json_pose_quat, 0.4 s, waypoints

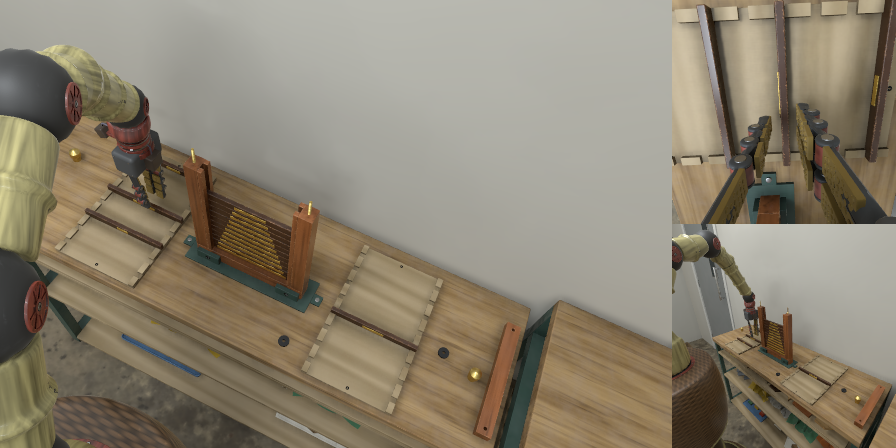R 606 305 70, 1 0 -100, 100 1 1, 27. Base. Camera 72 -278 1103, 54 15 -83, 42 -90 12
{"arm": {"position": [0.606, 0.305, 0.070], "rotation": [0.003, 0.703, 0.711, 0.003], "gripper": 0.027}, "base": [0.000, 0.000, 0.000]}

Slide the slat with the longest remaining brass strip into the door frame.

{"arm": {"position": [0.607, 0.304, 0.036], "rotation": [-0.003, 0.702, 0.712, 0.001]}}
